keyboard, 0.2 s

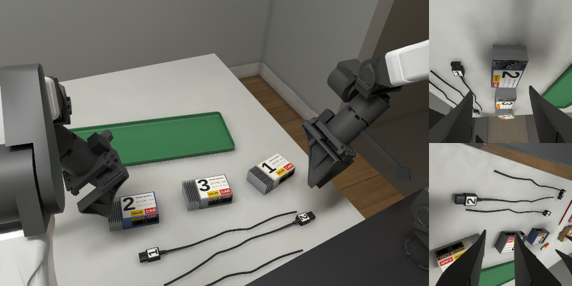R 240 546 492, -57 80 -20, -63 -58 -51, 38. L -174 567 448, 51 83 22, -43 3 90, 75. Camera 667, 5 68 73, 100 -7 0

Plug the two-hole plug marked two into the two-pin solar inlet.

R> a3 f10 w10 i7 q12 j1 L> a2 f6 w4 e2
